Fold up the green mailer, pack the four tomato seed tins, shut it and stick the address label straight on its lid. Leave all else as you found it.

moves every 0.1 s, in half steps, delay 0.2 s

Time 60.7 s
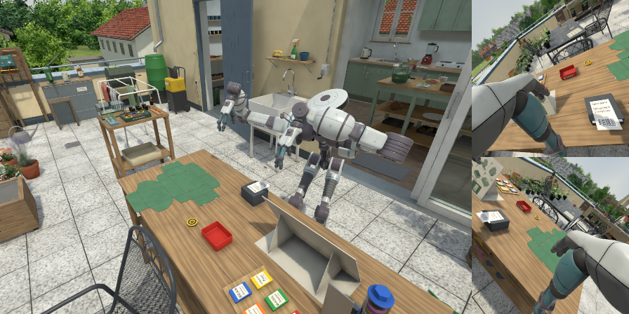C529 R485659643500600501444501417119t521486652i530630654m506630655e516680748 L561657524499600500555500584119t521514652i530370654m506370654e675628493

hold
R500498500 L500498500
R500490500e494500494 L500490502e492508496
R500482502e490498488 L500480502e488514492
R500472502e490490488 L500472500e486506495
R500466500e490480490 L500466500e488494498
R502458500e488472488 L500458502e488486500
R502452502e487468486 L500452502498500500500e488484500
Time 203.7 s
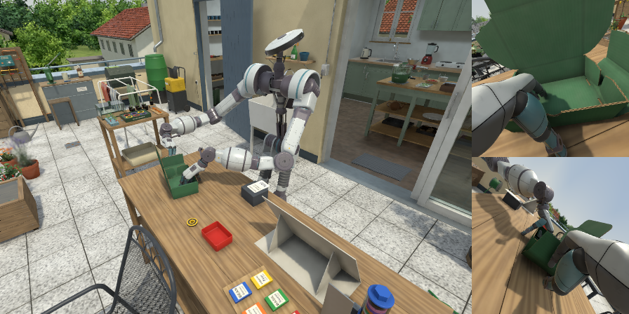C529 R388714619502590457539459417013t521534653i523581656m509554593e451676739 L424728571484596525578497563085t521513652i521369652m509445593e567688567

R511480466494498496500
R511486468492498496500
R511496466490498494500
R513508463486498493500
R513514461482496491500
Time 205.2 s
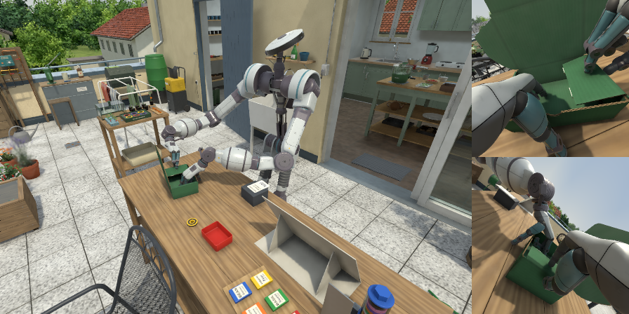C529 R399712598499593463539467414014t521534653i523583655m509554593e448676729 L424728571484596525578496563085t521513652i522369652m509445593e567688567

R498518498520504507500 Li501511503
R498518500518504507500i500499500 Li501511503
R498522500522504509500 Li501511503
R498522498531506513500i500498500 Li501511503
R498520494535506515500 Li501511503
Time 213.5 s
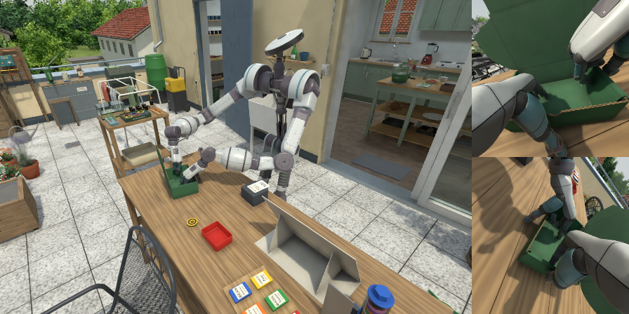C529 R398719598475596511534519408000t522549652i523585654m509555583e439668717 L424728571484595525578496563085t521513652i522369652m509445593e567688567

R498504508475494485500t504523491i503478494m500501499
R496504504473494487500t504523491i503478494
R494502502473494487500t504524490i504477493m500500499
R496502502473494487500 Li501507502
R496502500482496491500t504524489i504477493m500500499
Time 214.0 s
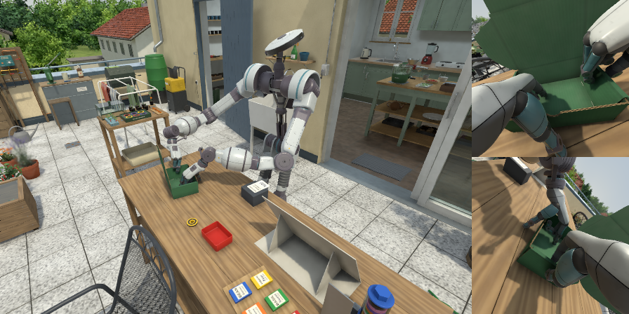C529 R398719600487598487538493408000t522553651i523583654m509555581e444672728 L424728571484596525578497563085t521513652i522369652m509445593e568688566

hold
Rt504526488i504475492m500500499
hold
Rt503527488m500500499
hold
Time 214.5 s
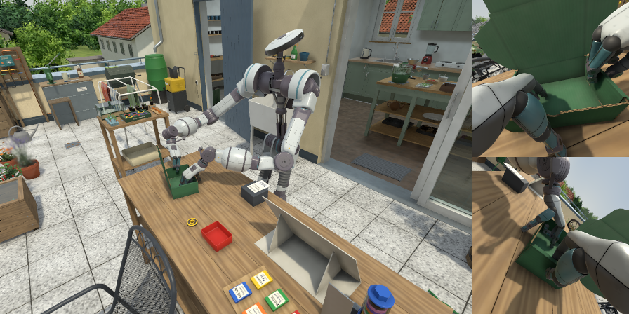C529 R397719601491597479539484409000t523555651i524579654m509555579e445673729 L424728571484596525578497563085t521513652i521369652m509445593e567688566

Rt503524489i503479492m500501499
R504504496498500498500t503519492i502483495
R506508498496502496500t502516494i501487496
R506514498t502514495i501489497 Li501506502
R506522496498502498500t503512495i501491497 Li502506502
R506530496t503511496i501491497
R504540496t504510496i501492497
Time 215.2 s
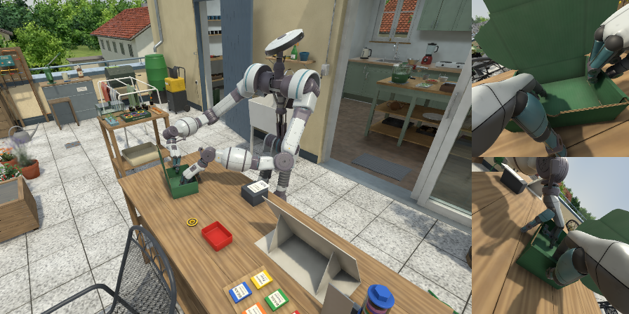C529 R398719601491597477538482409000t521556651i523580654m509556579e446674730 L424728571484596525578496563085t521513652i521369652m509445593e567688567

R504548494t502509497
R502548494 Li501507502
R502552494
R502552494t503509497i501493499
hold
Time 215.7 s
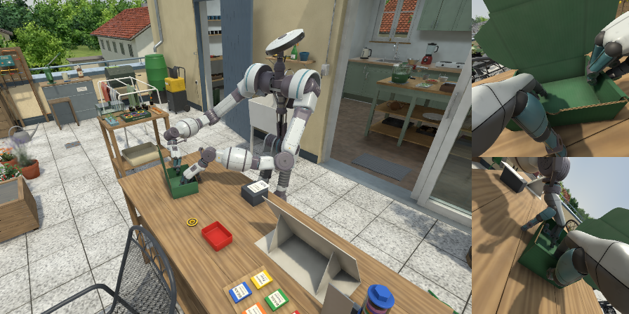C529 R398722601491597476537481409000t520555651i523580653m509557578e448675730 L424728572484595525578496563086t521513652i522368652m509445593e567688567

Li500509503
Li500510503
Li500511503
R500550494t502508497i501494498 Li500509503
R502528494t501503499i500498499 L498520502t500496501
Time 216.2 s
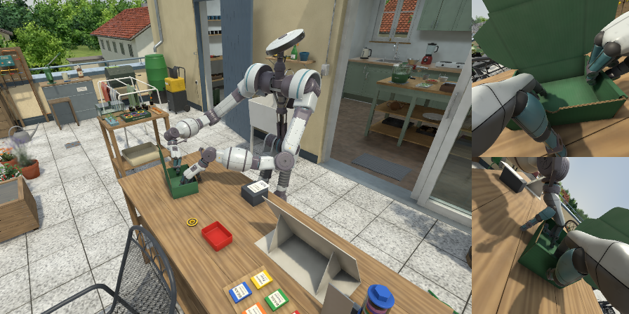C529 R398722601491596475537480409000t520555651i523579653m509557578e448676730 L424728572484595525578497562086t521513652i522366651m509445593e568688567

R502500494t500499500i500501500m500500501 L498500502t500493501i500512504
R502492494 L496478500t501490501i500516504
R500490494i500501500 L496456502t501490500i500515503
Rt500500499 L500442502t500490500i500510501e477466483
Rt500498500i499502500 L502436500t500490500i500506499
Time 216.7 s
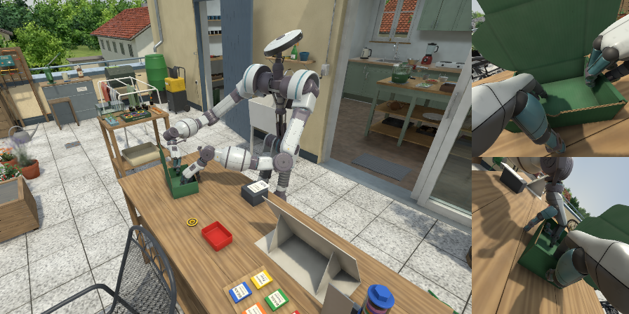C529 R398721600492597477537481409000t520552652i523581653m509557579e446675731 L424724572489595528578491562067t522502654i522382656m509445593e565687565

R504506504t501491501i499507501m500499503 L504434500t500490500i500508499
R502504504t501483501i498512501m500498508 L502422498t500489500i500509500
R500468502t501480501i499511501m499498509 L506408492500502500500t500489500i500510500
R504428504t500485501m499499509 L517408483496502500500t500491500i500510500e499468466
R508400508t501492500i500501500 L531414473492502502500t500491500i500511500e512468459
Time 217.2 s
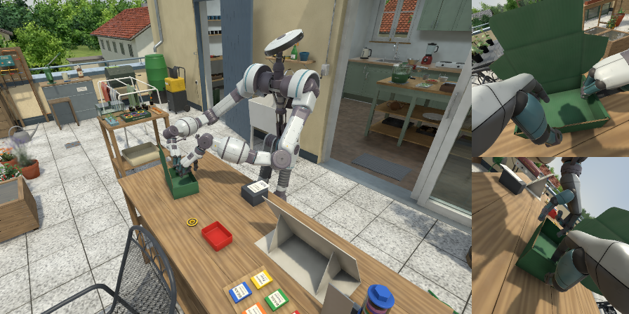C529 R398717600491597477537481409013t521540653i522591654m509555584e446674731 L424703571490595529579490561047t522487653i522393655m509445593e562681561

R512398512t501496500i500499500m500500504 L539420464490504504500t500492500i500510500
R513400514502500498500i500498500 L544426458488506506500t500493500i501510500
R517402513504502498500i500498500 L546428456486506507500t500496499i500507499m500500499
R520402499506506496500i500497500 L548428452486504507500t500502500i500501500m500501500
R525402481510512494500i500497500 L548426452486504507500t499500500i500501500m500500501
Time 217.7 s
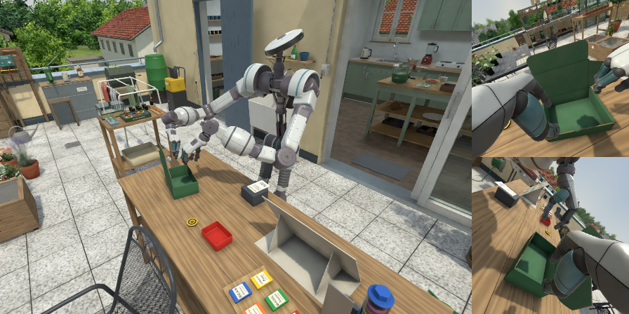C529 R401687603491597478537482409025t522528653i522593655m509555592e439663735 L434677561485597518581501559025t522473653i522411655m509446593e567672548

R531406465514518489500i500497500 L548426452486506507500t500495499i501506499m500500499
R532406455516520489500i500497500 L546426452486506509500t501483497i502517497m500500497e542468456
R532408453516520489500 L546426452486506509500t500499500i500499500m500500501
R530408455516520491500 L546428452486504507500m500500502
R530406455516520491500 L546426452486504507500
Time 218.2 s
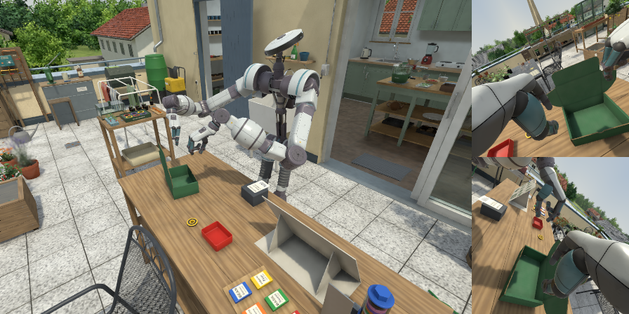C529 R408660595495599490521491403024t522528653i522589655m509555593e431654723 L446656548478597505583516554011t522465652i523420653m509446591e578664537

R528408457514520491500 L546424452486506507500
R521440469510514494500 L548424452486506509500
R510478488 L548424452486504509500
L546426454486504509500
R498504502500500500500 L544422456486506509500
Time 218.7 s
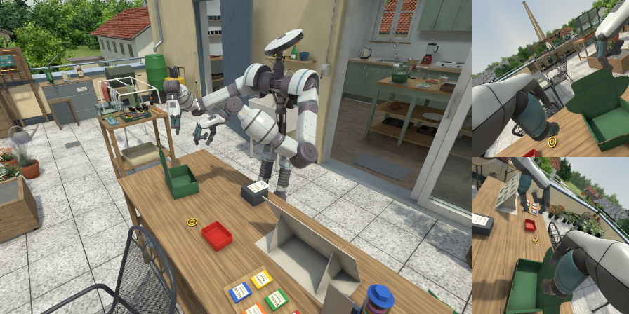C529 R414641586500600500508500400023t522528653i522589655m509555593e425645707 L457637537471596495583528548023t521472653i523412654m509446593e587657530

L544420452486506509500e547456472
L546426452486504507500
L533450465490502504500
hold
hold
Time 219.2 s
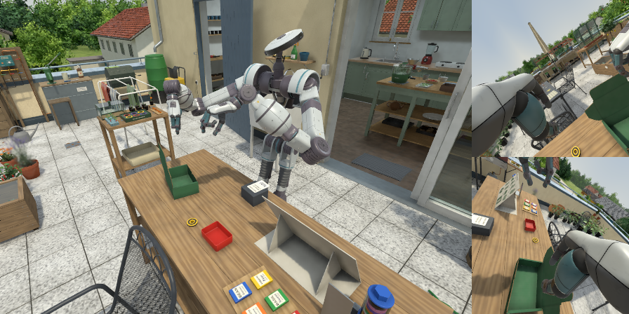C529 R414641586500600500507500400023t522528653i522589655m509555593e425645707 L469616524464592484583540540023t521472653i523412654m509446593e599647523

R496504502 L496504502500500500500
L498502500
hold
R504502500
R506500500 L502502498
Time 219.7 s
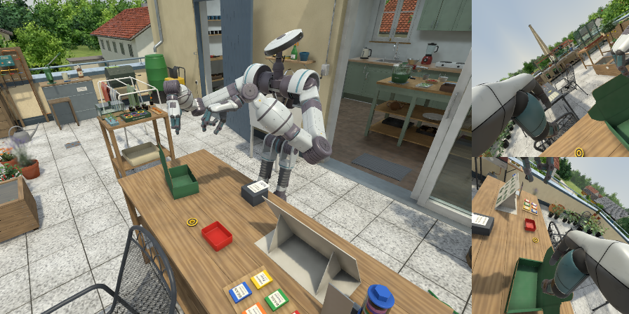C529 R414642587500600500507500400023t522528653i522589655m509555593e425645707 L469615524463592483583540539023t521472653i523412654m509446593e600646522

L500500498
hold
hold
hold
hold
Rt500498501i500503501m500500503
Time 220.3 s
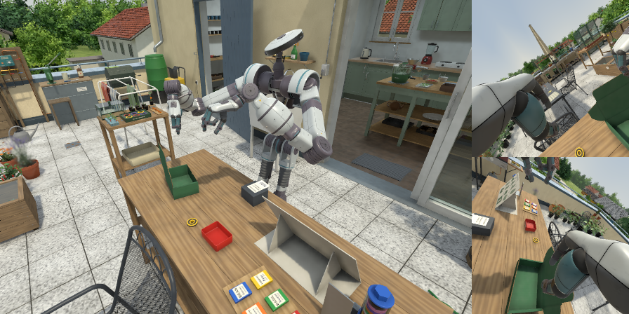C529 R415642587500600500507500400023t522528653i522589655m509555593e425645707 L470614523464592483583540539023t521472653i523412654m509446593e600645522

Rt499488502i500515502m499500516
Rt500475502i503528501m498520544
Rt501470500i505529499m497560555
Rt501472497i504520498m498570540
Rt500483496i505513497m499552514 L500502498
Rm500523500
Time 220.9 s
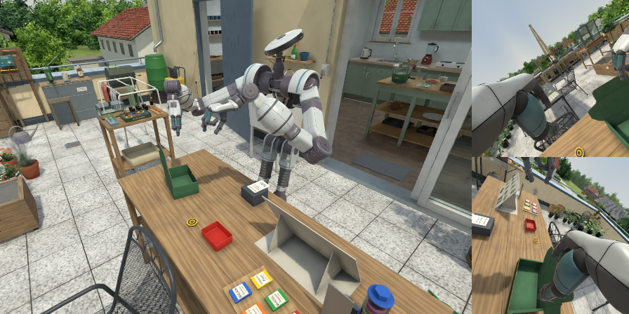C529 R415642587500600500507500400088t522498655i526620656m506593650e425645707 L470614523464592483583540539023t521472653i523412654m509446593e600645522

Rm500508499
hold
Re494490508
Re487468523
Re481450535
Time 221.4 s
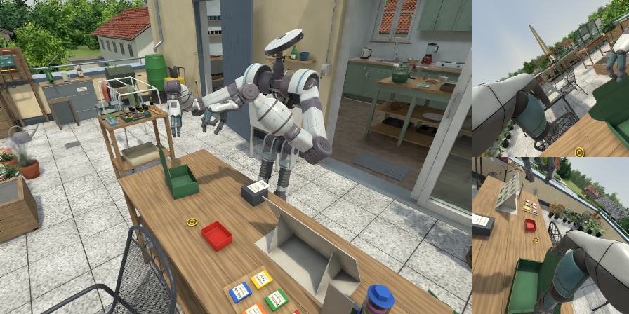C529 R415642586500600500508500400119t521487652i529624655m505630654e425645707 L470615523464592483583540539023t521472653i523412654m509446593e600645522

Re481442537
Re483442535
Re485444533
R500498500e487444531
Re489444526
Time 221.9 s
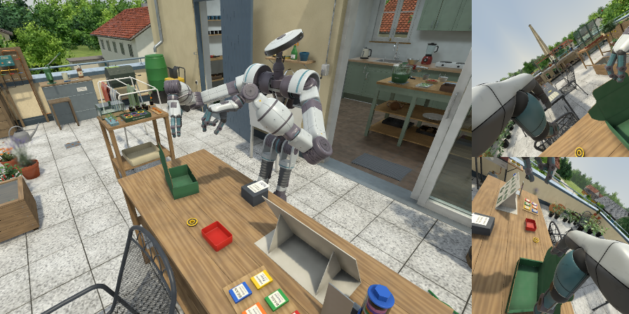C529 R415642587499600501508501400119t521487651i530624655m505631654e420630716 L470615523464592483583540539023t521472653i523412654m509446593e600646522

Re491446524
Re493446522
Re493448520
R500500500e495448518
Re497452516
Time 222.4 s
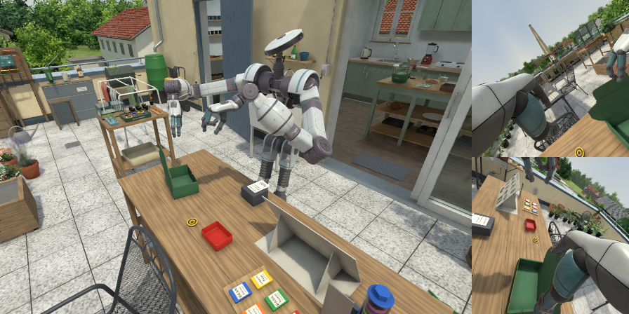C529 R415642587500600500508501400119t521487651i530624655m505631654e418616721 L470615523464592483583540539023t521472653i523412654m509446593e600645522

Re497450514
Re496452512
Re498454510
Re500452510
Re500450508
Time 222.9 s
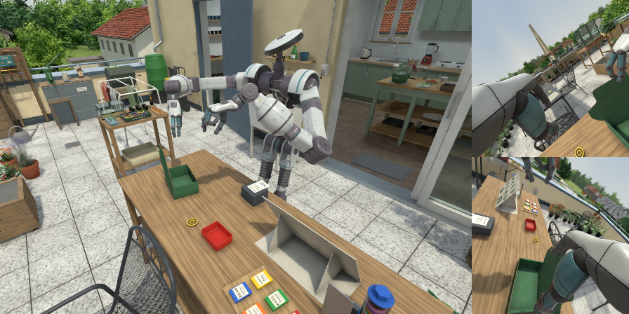C529 R415642587500600501508501400119t521487651i530624655m505631654e417603724 L470615523464592483583540540023t521472653i523412654m509446593e600646522

Re500454506
Re502454504
Re504452504
Re504452502
R502504500500500498500e504454500
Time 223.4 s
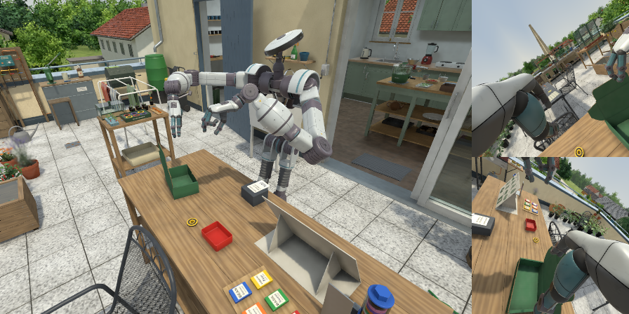C529 R415642587500600500508500400119t521487651i530624655m505631654e417593726 L470615523464592483583540539023t521472653i523412654m509446593e600646522

Re504458500
hold
hold
hold
hold
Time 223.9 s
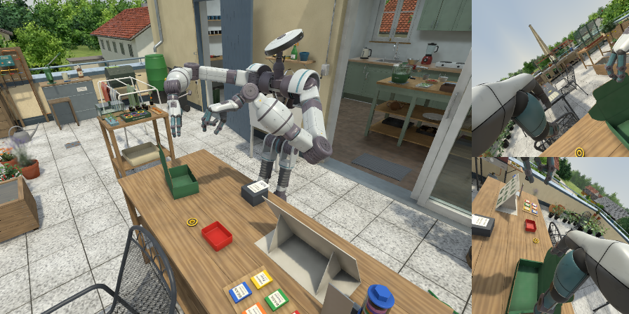C529 R415642587500600500508500400119t521487651i530624655m505631654e418583726 L470615523464592483583540539023t521472653i523412654m509446593e600646522

hold
hold
hold
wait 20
B501502501
B503505503
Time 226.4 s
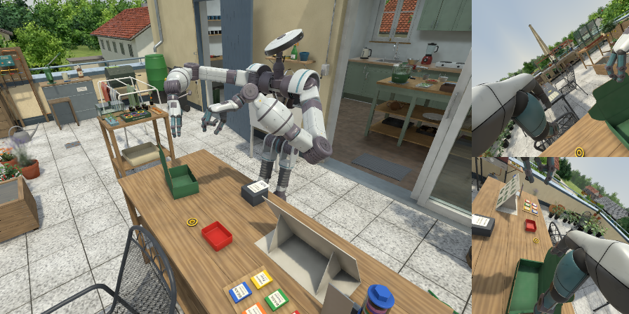C529 R415642587500600500508500400119t521487651i530624655m505631654e418583726 L470615523464592483583540539023t521472653i523412654m509446593e600645522

B505508505
B507511507
B509515509
B510518511
B512521513
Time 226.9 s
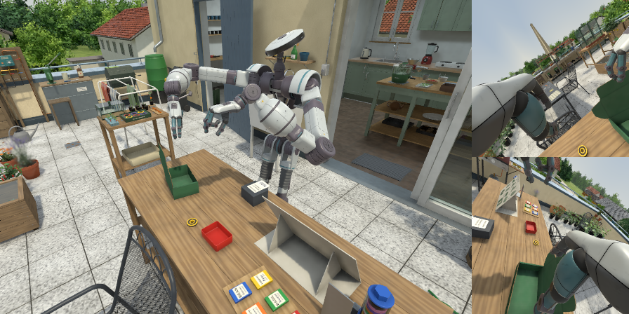C529 R418642579500600500510500400119t521487651i530624655m505631654e418583717 L474615516464592482582540541023t521472653i523412654m509446593e605645518

B514523514
B516526516
L500502498 B517529517
B518531519
B519533520
